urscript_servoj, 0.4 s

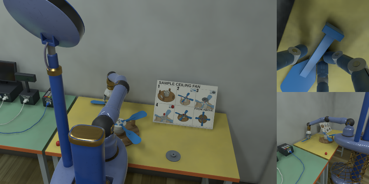R joints 9 82 53 47 -52 65 -154, 691 135 17, 4 12 -99, -100 -2 -4, 21, tips 0 -35 147, 8 5 147, -9 5 147. Torso joints 595. Base. Camera -931 -302 1210, 83 11 -54, 16 -99 4
servoj([0.1538, 1.4318, 0.9230, 0.8251, -0.9063, 1.1272, -2.6804])
rq_move(218)
set_thumb([0.000, -0.035, 0.147])
set_index([0.008, 0.005, 0.147])
set_middle([-0.009, 0.005, 0.147])
set_torso([0.595])
set_base([0.000, 0.000, 0.0000])

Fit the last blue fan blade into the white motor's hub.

rq_move(255)
set_thumb([0.000, -0.027, 0.147])
set_index([0.003, 0.002, 0.147])
set_middle([-0.004, 0.003, 0.147])
